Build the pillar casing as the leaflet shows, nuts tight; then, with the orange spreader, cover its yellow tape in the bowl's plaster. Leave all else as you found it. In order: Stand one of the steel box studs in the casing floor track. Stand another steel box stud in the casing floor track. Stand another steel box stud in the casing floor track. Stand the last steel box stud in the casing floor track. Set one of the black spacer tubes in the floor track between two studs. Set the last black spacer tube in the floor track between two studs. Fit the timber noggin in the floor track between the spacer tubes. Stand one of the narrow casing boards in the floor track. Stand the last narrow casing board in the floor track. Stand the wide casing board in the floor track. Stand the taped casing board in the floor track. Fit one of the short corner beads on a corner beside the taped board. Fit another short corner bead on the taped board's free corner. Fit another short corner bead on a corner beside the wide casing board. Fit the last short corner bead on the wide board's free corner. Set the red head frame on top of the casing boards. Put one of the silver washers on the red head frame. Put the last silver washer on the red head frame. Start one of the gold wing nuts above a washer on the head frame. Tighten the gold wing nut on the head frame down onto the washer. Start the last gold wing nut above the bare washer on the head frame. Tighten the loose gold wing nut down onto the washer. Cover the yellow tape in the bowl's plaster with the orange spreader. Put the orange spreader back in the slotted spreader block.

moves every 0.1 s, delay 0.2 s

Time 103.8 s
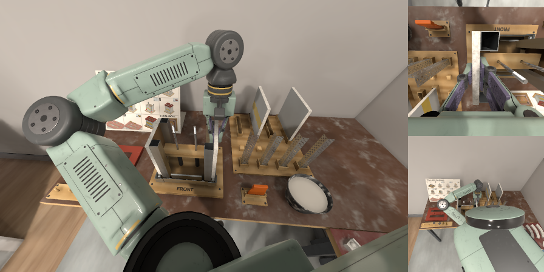C547 R511584327499599486400500508012e432549303 E483547

hold
hold
R500500500500500500514
hold
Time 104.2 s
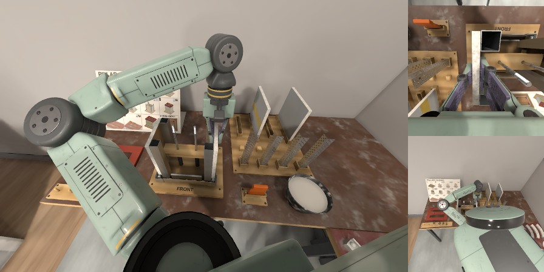C547 R511585327499599486400500508012e431550303 E483547

hold
hold
R500499500
R500491500
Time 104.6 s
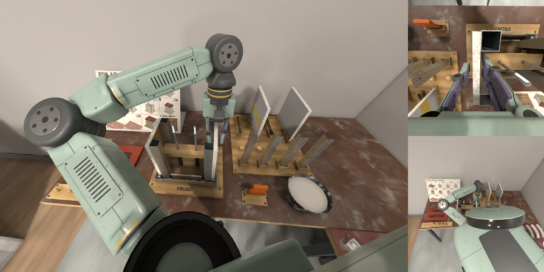C547 R511585327499599487400500508026e431550303 E483547

R500481500
R501469500e507481497
R503463501500498501508
R510471506501491502500
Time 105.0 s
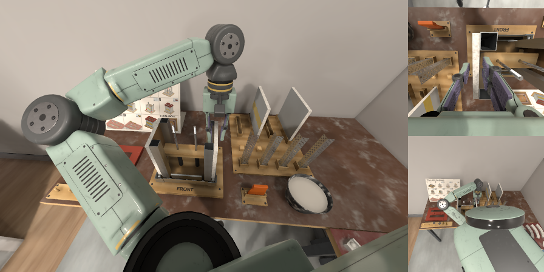C547 R511581327499599487400500508026e432548303 E483547

R519484511502482502500
R530495517504472503500
R538500521505466503500e529481514
R542502523506462502500e532495524
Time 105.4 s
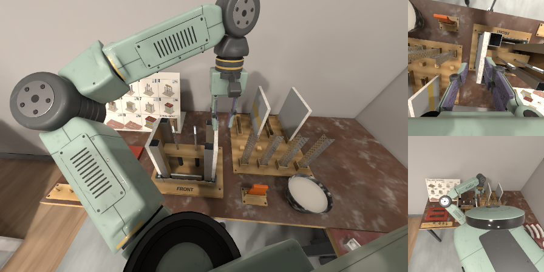C547 R517569330499599488401498489035e438538303 E483547

R543503524506460502500e534503528
R542503523506461501500e535504526
R542502523506461500500e536503523
R542502523506460499500e537505522
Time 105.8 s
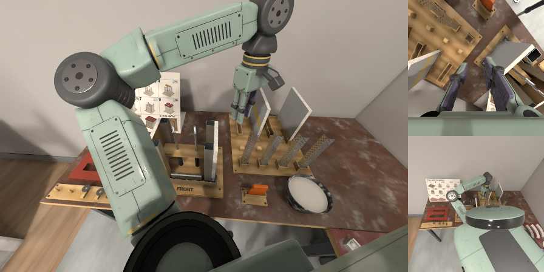C547 R533570339499600495418496443034e452533312 E483547

R543503524506460499500e538501517
R543503524506460498500e539503516
R543503524506461497500e539502513
R543503524506461496500e540507514
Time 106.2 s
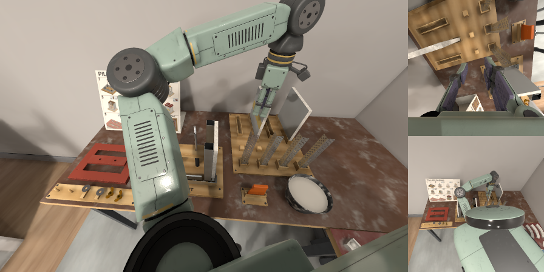C547 R553570350499600503470503405034e469534321 E483547

R542503524506461496500e539506510
R543503523506461495500e541501505
R544503524506460494500e543498501
R543503524506460493500e544499500
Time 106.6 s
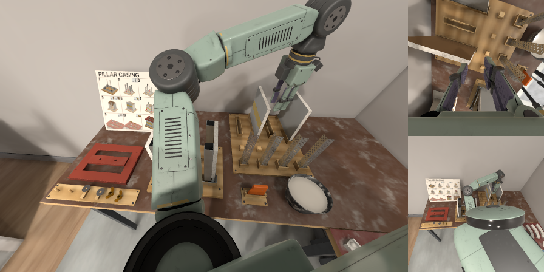C547 R569571359500600509520509402035e486536326 E483547

R543503524506460493500
R543503524506461492500
R542502524506462491500
R539503522506465491500
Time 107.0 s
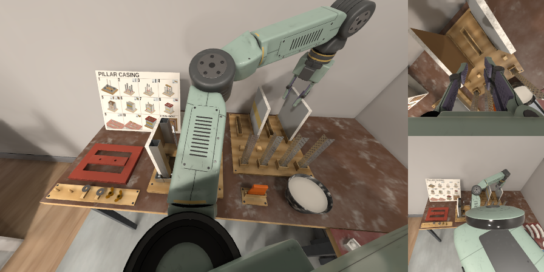C547 R590572370501598518577511437034e506536326 E483547

R535503519505469492500
R526502515504477494500
R518502510503484495500
R508502505502492497500
